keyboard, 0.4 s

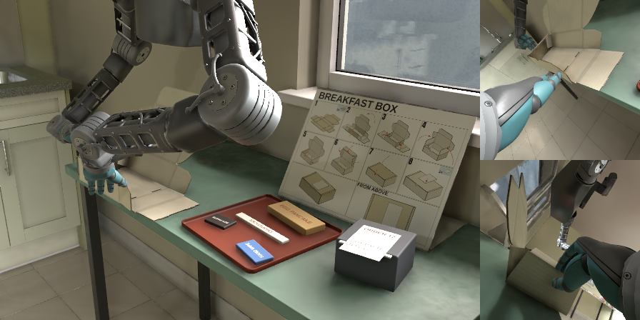R -425 463 1392, 53 56 -63, 37 -83 -43, 19, tips 15 30 125, 20 63 125, 6 66 126, -12 63 121. L -294 480 1013, 3 100 -9, 32 -9 -94, 30, tips 56 -103 75, 27 -143 97, 4 -154 102, -17 -145 98. Base. Camera 1330, 0 33 94, 100 0 0

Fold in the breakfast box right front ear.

R> x15 middle 1 -1 -1 L> d47 f26 w13 k2 q4 l1 x1 thumb 0 -1 -1 middle 1 0 0
